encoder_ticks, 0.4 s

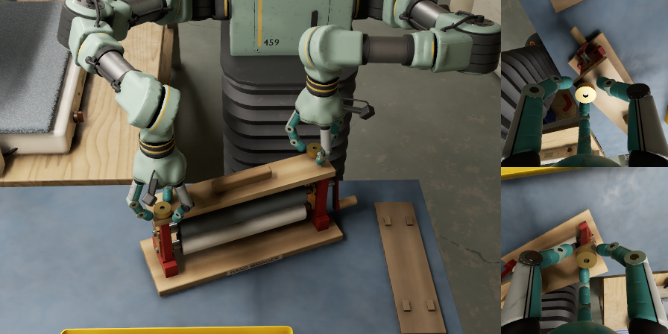R joints 112 34 -110 74 -105 107 -51, 584 -258 196, 0 -1 -100, -59 -81 1, 43, tips 0 -29 146, 25 15 146, -26 15 146. L joints 105 20 -88 109 -112 112 63, 422 34 195, 0 0 -100, 98 19 0, 42, tips 0 29 146, 26 -15 146, -25 -14 146. Torso joints 400. Base. Camera 1491 -125 1148, -73 2 -68, 2 100 1
3325,2437,792,2894,856,3265,1466,43,0,-29,146,25,15,146,-26,15,146,3239,2274,1047,3283,773,3327,2768,42,0,29,146,26,-15,146,-25,-14,146,400,0,0,2048

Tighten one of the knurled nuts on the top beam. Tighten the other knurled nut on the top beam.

3343,2434,754,2900,892,3231,812,43,0,-30,146,25,15,146,-26,14,146,3178,2268,1123,3282,683,3430,3394,42,0,29,146,26,-14,146,-25,-14,146,401,0,0,2048
